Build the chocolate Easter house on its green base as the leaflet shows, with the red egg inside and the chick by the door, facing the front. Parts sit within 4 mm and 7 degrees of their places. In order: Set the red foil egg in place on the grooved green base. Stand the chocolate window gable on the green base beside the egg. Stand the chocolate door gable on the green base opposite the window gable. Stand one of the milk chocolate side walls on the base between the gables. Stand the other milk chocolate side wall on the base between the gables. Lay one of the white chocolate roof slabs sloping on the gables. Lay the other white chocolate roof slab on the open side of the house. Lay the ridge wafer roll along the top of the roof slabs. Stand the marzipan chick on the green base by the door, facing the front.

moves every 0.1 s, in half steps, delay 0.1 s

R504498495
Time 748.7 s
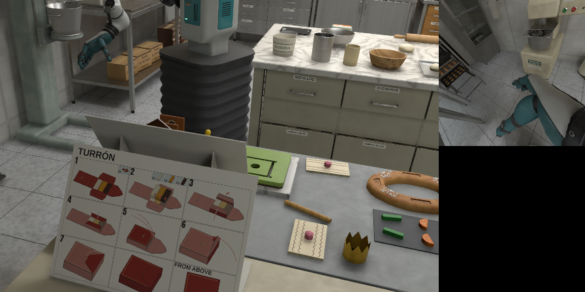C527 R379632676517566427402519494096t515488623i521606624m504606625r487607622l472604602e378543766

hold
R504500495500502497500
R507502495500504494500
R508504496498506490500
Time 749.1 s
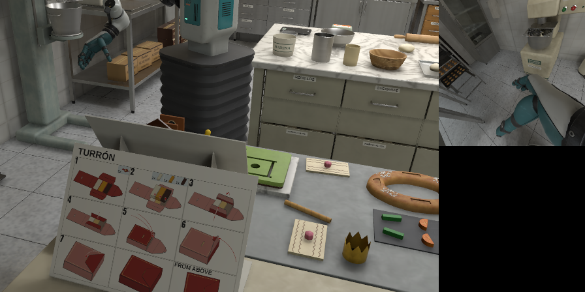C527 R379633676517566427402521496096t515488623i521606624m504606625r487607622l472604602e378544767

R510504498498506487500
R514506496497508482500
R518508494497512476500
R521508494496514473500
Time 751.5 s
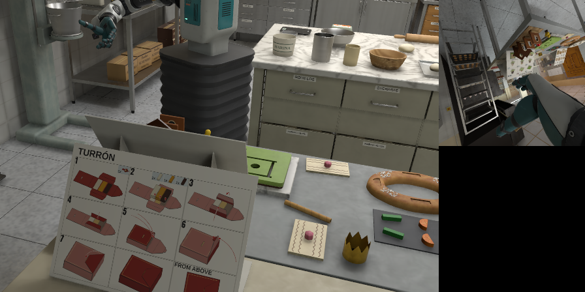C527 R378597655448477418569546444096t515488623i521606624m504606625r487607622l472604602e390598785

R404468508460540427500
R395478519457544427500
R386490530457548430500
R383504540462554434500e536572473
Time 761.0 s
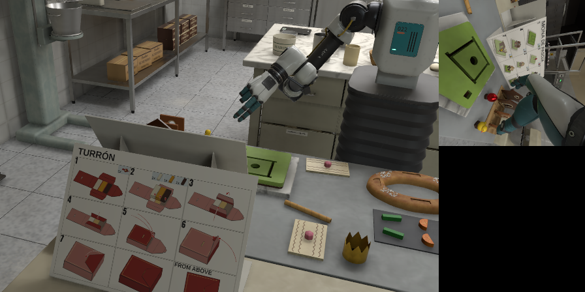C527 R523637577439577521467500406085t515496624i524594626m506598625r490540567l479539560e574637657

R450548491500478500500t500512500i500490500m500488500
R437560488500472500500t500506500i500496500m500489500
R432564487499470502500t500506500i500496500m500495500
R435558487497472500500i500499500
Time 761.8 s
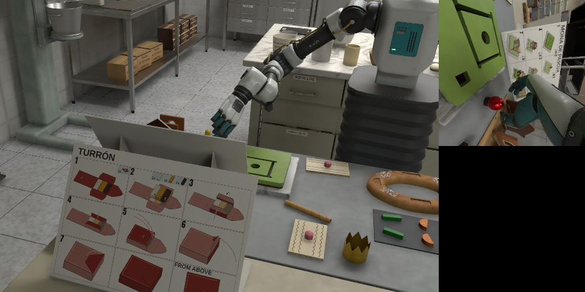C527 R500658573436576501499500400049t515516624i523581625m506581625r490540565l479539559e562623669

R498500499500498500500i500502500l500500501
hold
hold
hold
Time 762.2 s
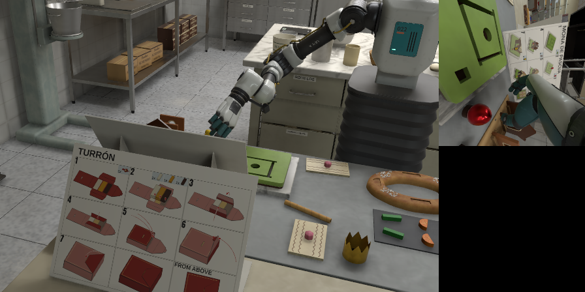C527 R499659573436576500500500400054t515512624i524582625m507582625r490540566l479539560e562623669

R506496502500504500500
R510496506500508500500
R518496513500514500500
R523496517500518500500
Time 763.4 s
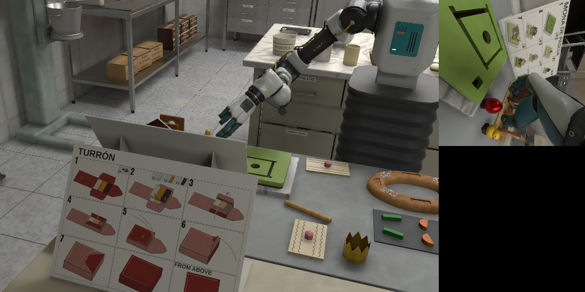C527 R509658582439577519470500405055t515512624i524582625m507582625r490540566l479539560e570630670

hold
hold
hold
R500506500
R499518504
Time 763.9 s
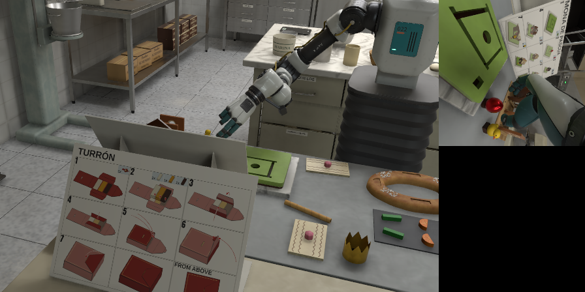C527 R509658582439577520469500405055t515512624i524582625m507582625r490540566l479539560e570631670

R496530507
R494536508499502502500
R490538505
R490534502
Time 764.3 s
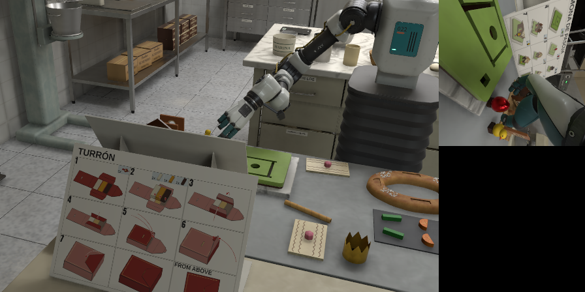C527 R507665584439577520468500405055t515512624i524582625m507582625r490540566l479539560e573633670

R492524501
R496516502
hold
R501500498
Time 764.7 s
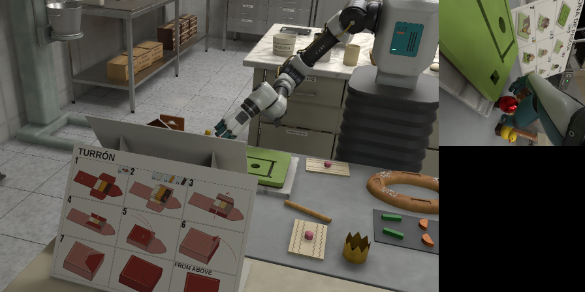C527 R506671584439577520468500405055t515512624i524582625m507582625r490540566l479539560e575634670

R501498498
Rt500506501i500495500m500496501
hold
Rt500506500i500495500m500495500
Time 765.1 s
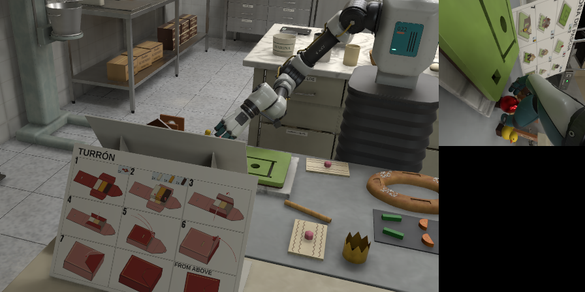C527 R506671584439577520468500405048t515516625i524578625m507579626r490540566l479539560e575634670

Rt500504500i500495500m500495500
Rt500504500i500495500m500494500
Rt500504500i500495500m500495500
Rt500504500i500495500m500494500
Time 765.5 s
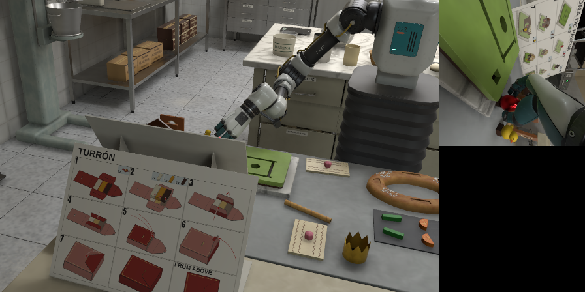C527 R506671584439577520468500405037t515520625i524573625m507573626r490540566l479539560e575634670

Rt500505500i500495500m500494500
Rt500500499i500499500m500495500
Rt500504499i500498499m500499499
Rt501510498i500496499m499497498r500500498l500500498
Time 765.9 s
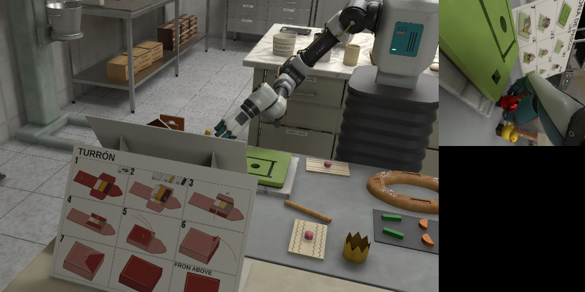C527 R506671584439577520468500405035t515520624i524571626m507569626r490540566l479539560e575634670

Rt501513498i499495499r500500497l501500497
Rm500496499
Ri499494499r500500497l501501497
Rm500495499r500500497
Rl500500498
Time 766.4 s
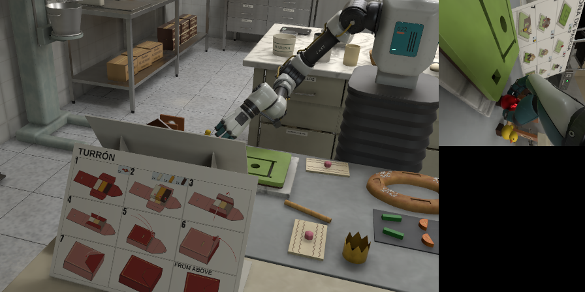C527 R506671584439577520468500405033t515522624i524571625m506569625r490540561l479540555e575634670

Rt500511498r500500497l500500498
R501490498t500512498m500495498l500500498
R501478498r500501497l500501498
R504460498l500501498
R507446495500498500500i499493498r499501498
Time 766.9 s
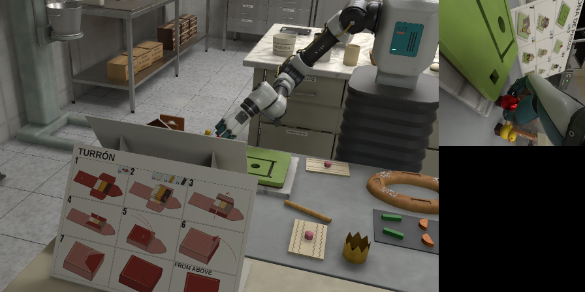C527 R506668584439577520468500405033t515522624i524571625m506569625r490541558l479540553e572632671

R518444481500490500500t501513497m500494498r499501498
R535454464502482501500l500501499
R551466446502474501500r500501499
R560474435500468500500t501514497r500502499
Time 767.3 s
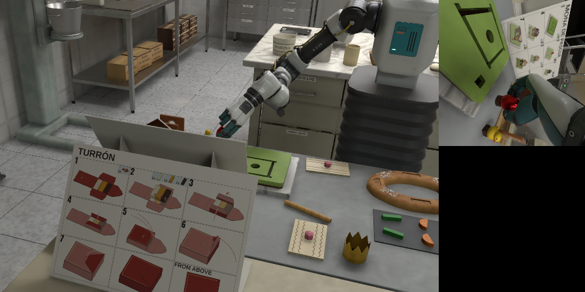C527 R510658579437576514477500403032t515522624i524570625m506569625r490542556l478541551e571632668

R564480431500466500500
R565484429500464500500
R564488431500464500500t501515497i499493499
R562492432500466500500
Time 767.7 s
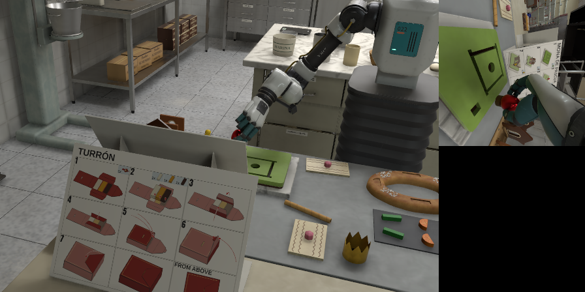C527 R523655564435576498503500400032t515522624i524570625m506569625r490543556l478542551e580641657

R556502440500470500500
R544514454498476499500
R530522470498484499500
R514524486500492500500
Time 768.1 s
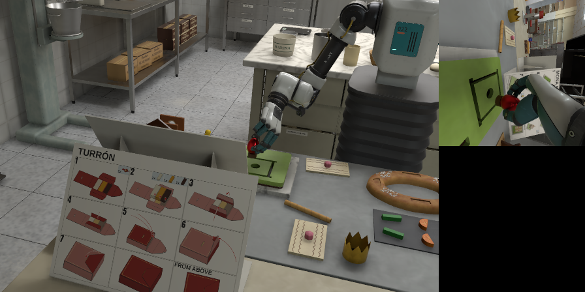C527 R534657551437576485523500403032t515523624i524571625m506569625r490543556l478542551e589646648

R505516497
R502506501
hold
hold
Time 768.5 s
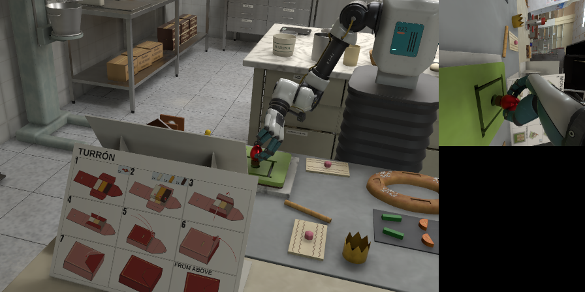C527 R535660551437576484525500403032t515523624i524571625m506569625r490543556l478542551e590647648

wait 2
R503500500
R503504500501500498500
R504508501501500496500
R503506500
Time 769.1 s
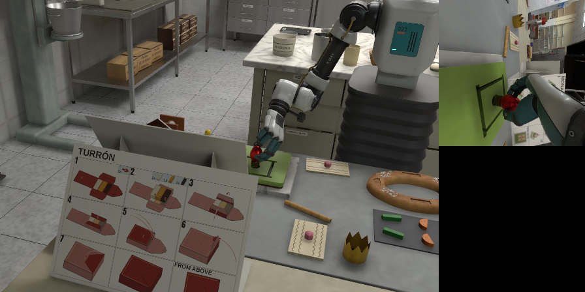C527 R535661551439577484525500403032t515523624i524571625m506569625r490543556l478542551e590647648

R503508500
R503508500
R503506500
R501506498
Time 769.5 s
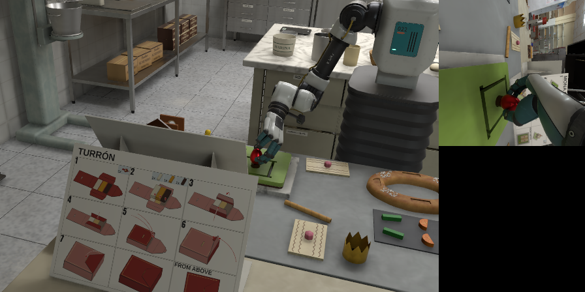C527 R535663551439578484525500403032t515522624i524570625m506569625r490543556l478542551e591647648

R501506498
R503506500
R503506500
R503506500
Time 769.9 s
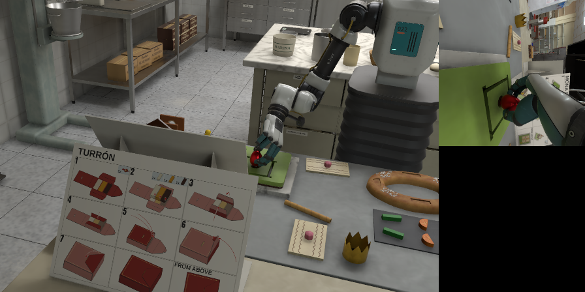C527 R535665551439578484525500403032t515522624i524570625m506569625r490543556l478542551e591647648

R503506500
hold
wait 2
Rt502510498i500494499m500495499
Rt501503500i500498500m500499500
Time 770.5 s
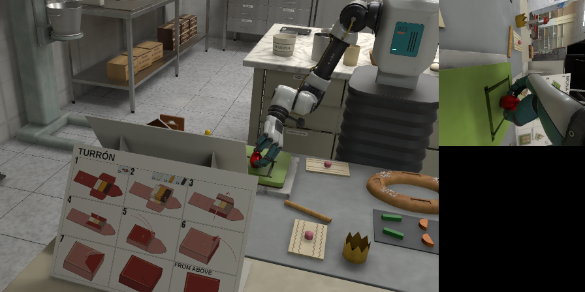C527 R535666551439577484525500403034t514522625i524571626m506570625r490543556l478542551e592647649

Rt500499500i500501500m500501500
Rt500497500i500504500m500503500
Rt500495500i500506500m500506500
Rt501491500i500509500m500511500r500499502l500500503
Rt501493500m500508500r500498506l500499504
Rt501496500i500504500m500504500r500498504l501498506
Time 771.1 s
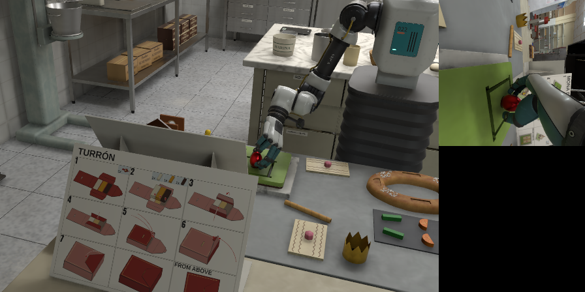C527 R535667551439578484525500403048t514515625i524578626m506579625r490543557l478542552e592647649

Ri500501500r500498506l500499503
Rr500499505
R503494500t500501500l500500502
R504486501
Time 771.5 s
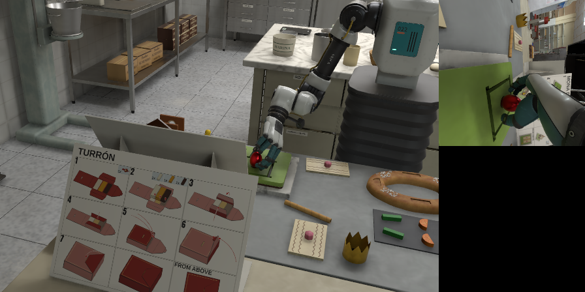C527 R535666551439578484525500403053t515513625i524581626m506581625r490540564l478540556e592647649

R509476502r500500501
R514460502
R519448503l501499501
R520444504
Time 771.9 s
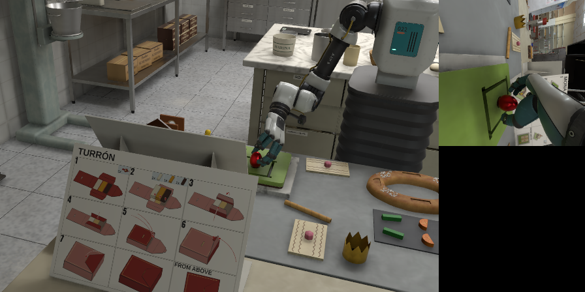C527 R537661551439578484525500403052t515513625i524581626m506580625r490540566l478540558e591647648

R519450505
R513462503
R509476502
hold
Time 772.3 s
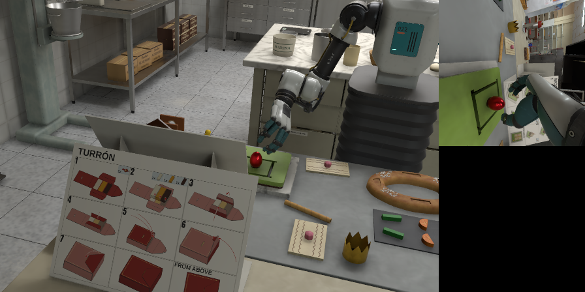C527 R540652552439578484525500403052t515513625i524581626m506580625r490540566l479539559e590647647

hold
hold
R488496498502502501500t500507500i500493500m500493500
R472494500502504501500t500512500i500488500m500488500
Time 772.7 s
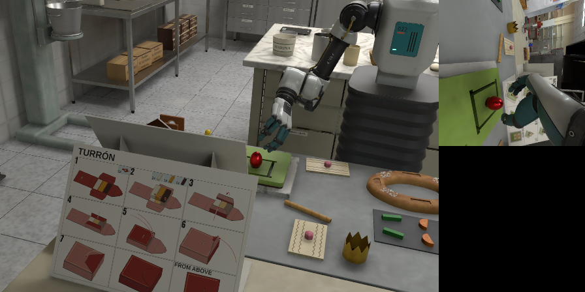C527 R540651552439578484525500403052t515513625i524580626m506580625r490540566l479539559e590647647

R449492501500510500500t500512500i500488500m500488500
R428492502500514500500t500502500i500499500m500499500
R412490502500518500500t501506499i500496499m500497499r500500499l500500499
R402488501499520502500t500501499r500500501l500500501
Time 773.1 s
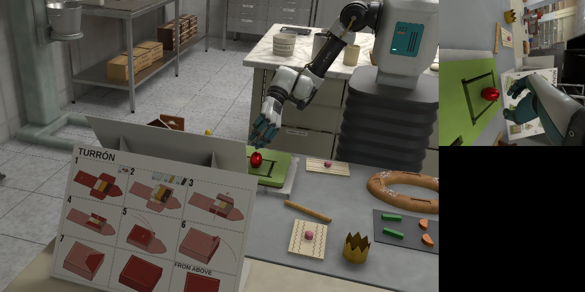C527 R527650553438578490517501401032t515524625i524570626m506570625r490540566l479539559e578641647

R398488503499520502500t501507498i499494499m500494499r500500499l500500499
R397488502499520502500t501510498i499494499m500494499r500500497l500500497
R395486503500520503500t500500501i500501500m500501500r500501500l500500501
R398488503502520501500t500503500i500499500m500499500r500500499l501500500
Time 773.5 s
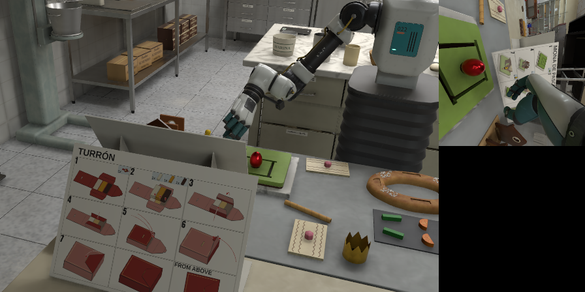C527 R505649554437578499502500400017t516532623i523564624m506564624r490540564l479539557e568634643

R395486503500520503500t499495501i501503501m500502501r500500502l500500502
R398488503500520503500t499497501
R397488504500520503500l500500501
R398488503499520502500
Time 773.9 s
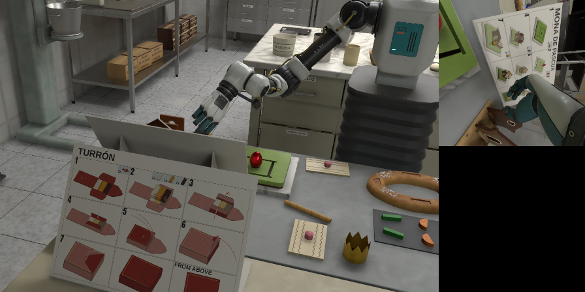C527 R482647555437577509487501401023t515528624i524566625m506566625r490540566l478539559e562627632

R411488503500518503500
R426488501500514503500
R450490500500510503500
R473492501500506503500
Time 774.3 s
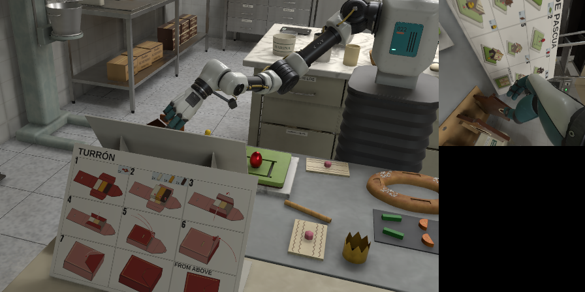C527 R463645556438577516475501403024t515527625i524567625m506566625r490540566l479539559e558618620

R492496501
hold
R504496501500500500500
hold
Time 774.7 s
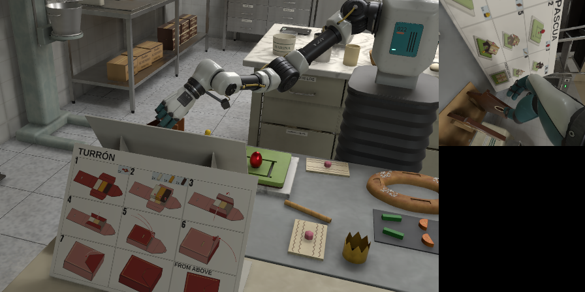C527 R461645556438577518473501404024t515527625i524567625m506566625r490540566l479539559e558617619

hold
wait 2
R506494502
R505494504
hold
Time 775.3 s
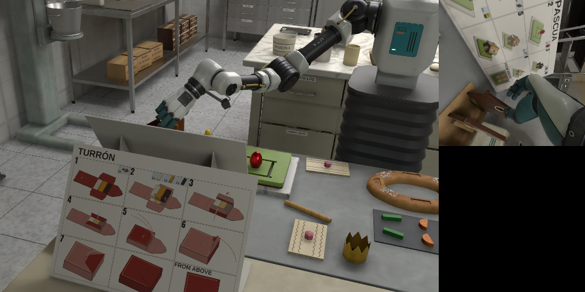C527 R461645557438577518473501404024t515527625i524567625m506566625r490540566l479539559e558617619

hold
hold
R500506503
R499516504499500502500
R495526506
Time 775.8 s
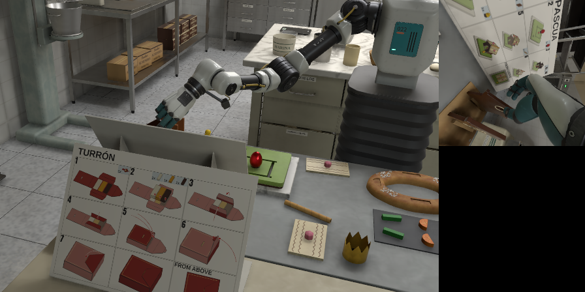C527 R460646557438577518473501404024t515527625i524567625m506566625r490540566l479539559e558617619

R492532506
R493526505
R496516505
R500506503
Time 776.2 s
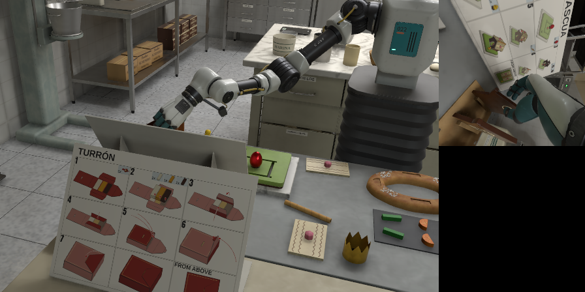C527 R458653558438577517473500404024t515527625i524567625m506566625r490540566l479539559e559617618

hold
hold
Rt500506500i500495500m500495500
hold
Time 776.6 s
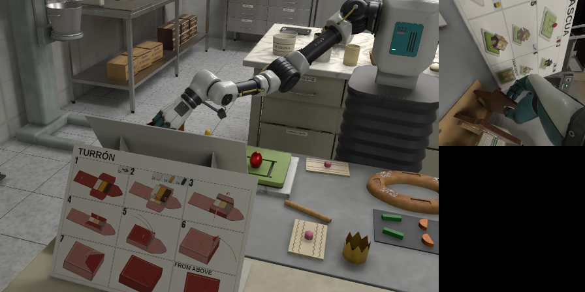C527 R458654558438576517473500404022t515528625i524566625m506565625r490540566l479539559e559617618

Rt500506500i500495500m500495500
Rt500506500i500495500m500495500
Rt500505500i500495500m500495500
Rt500505500i500495500m500495500
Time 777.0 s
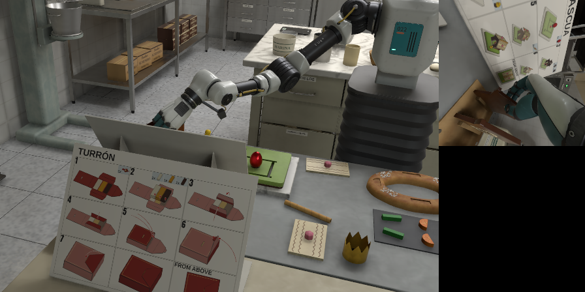C527 R458654558438576517473500404008t515536625i524559625m506558625r490540566l479539559e559617618

Rt500506500i500495500m500495500
Rt500501499i500494500m500500499
Rt500507498i499498499m500498499
Rt501514495i498495497m499495497r500500498l500500498
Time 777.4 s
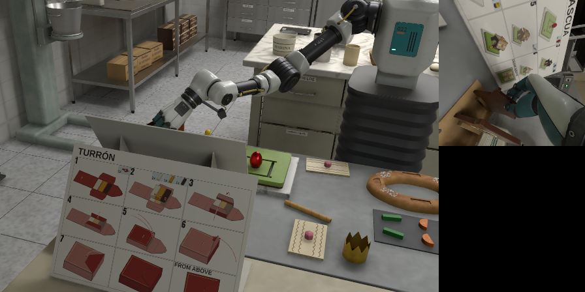C527 R458654558438576517473500404005t515536625i525556626m506557625r490540566l479539559e559617618

Rt502521492i497493496m499492496r500500497l501500497
Rt502520492i498491496m499491496
Rr500500497l501501497
Rr500500497
Rl500500498
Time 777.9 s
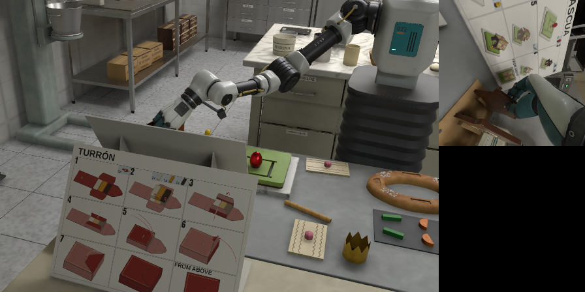C527 R458654558438576517473500404003t515539624i524556625m506556625r490540562l479540556e559617618

Rm500491496r500500497l500500498
hold
R503492503r500501497l500501498
R503482503
R504466501
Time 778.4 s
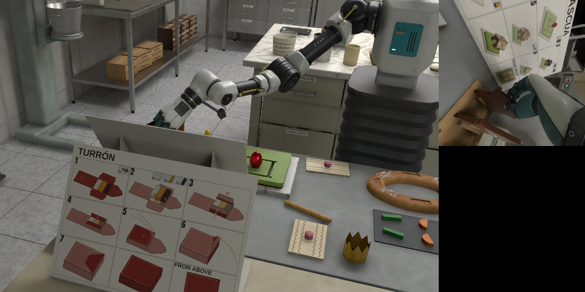C527 R458653558438576517473500404003t515539624i524556625m507557625r490541558l479540552e559617618

R508450499r499501498l500501499
R518438497
R545446491
R573460485m499490495r500502499l500501499
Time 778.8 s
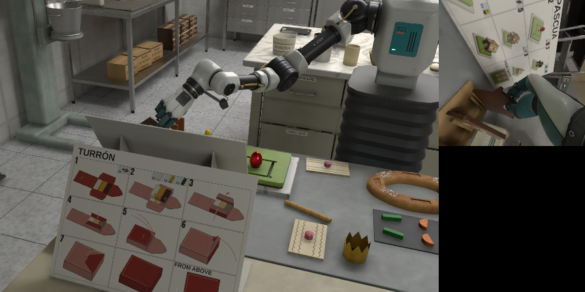C527 R462643557438576517473500404003t515539624i524556625m507557625r490542556l478541551e558618621

R591472480
R602478476
R606484474
R606490474
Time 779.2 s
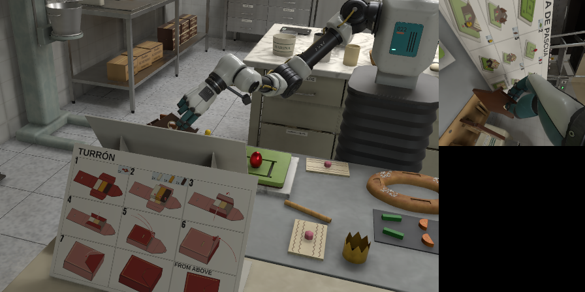C527 R482639552438576517473500404003t515539624i524556625m506557625r490543556l478542551e565627624

R603492474
R606496474
R606496474
R604496476
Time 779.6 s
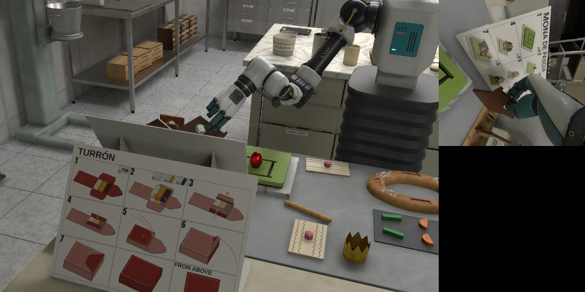C527 R503638546438576517473500404003t515539624i524556625m506557625r490543556l478542551e577635620

R606496474
R606496474
R602496476
R599498476
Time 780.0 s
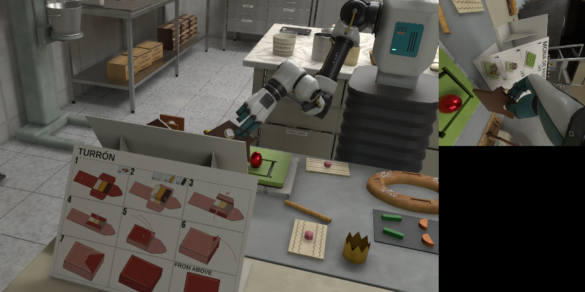C527 R525638540438576517473500404003t515539624i524556625m506557625r490543556l478542551e596641611

R582508480
R561518486
R532522493
R514520499
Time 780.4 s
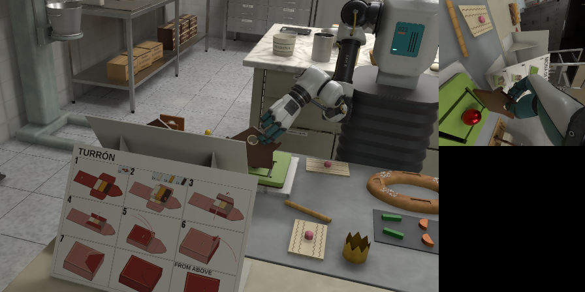C527 R538642537438576517473500404003t515539624i524556625m506557625r490543556l478542551e609643608

R504510501
hold
R503496500
hold
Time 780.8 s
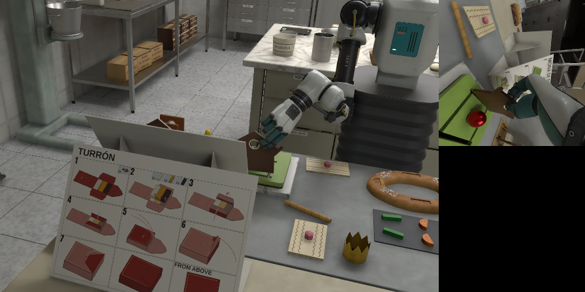C527 R538644537438576517473500404003t515539624i524556625m506557625r490543556l478542551e610643609

hold
hold
R500496503497500500500
R499498502
R499498502496498502500
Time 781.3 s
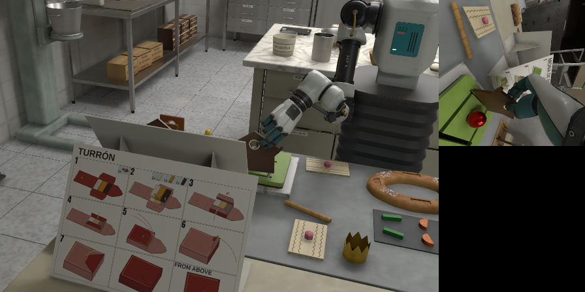C527 R538644537438577517473499404003t515539624i524556625m506557625r490543556l478542551e610644609

R499498502496498502500
R500500503
R502502501t502518493m499489494
R502504501
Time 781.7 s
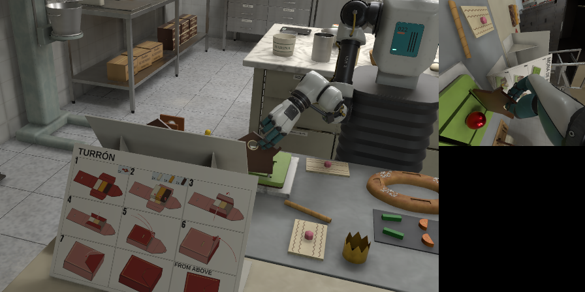C527 R537645537437577515474497403003t515539624i524556625m506557625r490543556l478542551e609644611

R502504501
R500504503
R499502502
R502502501499500502500
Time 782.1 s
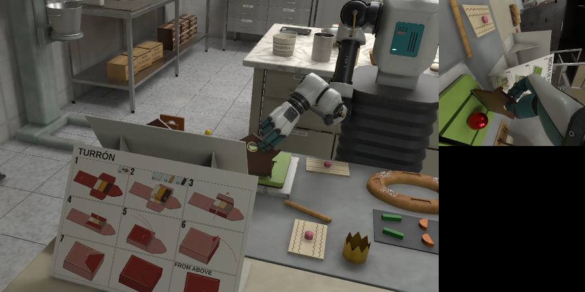C527 R537646537437577515474497403003t515539624i524556625m506556625r490543556l478542551e609645612

R506502500499500504500
R510504501502500507500
R511506499504500508500
R511506499502500507500
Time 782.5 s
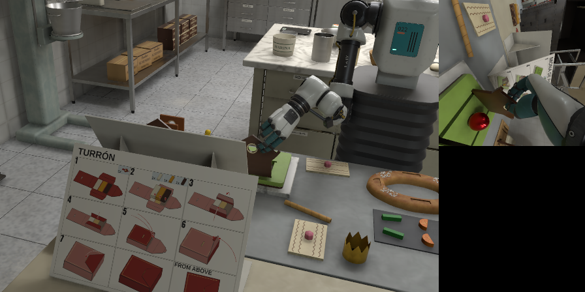C527 R537648537435574515474497403003t515538624i524556625m506556625r490543556l478542551e612645612

R510506498501500508500
R507506501
R504506501
R503504500
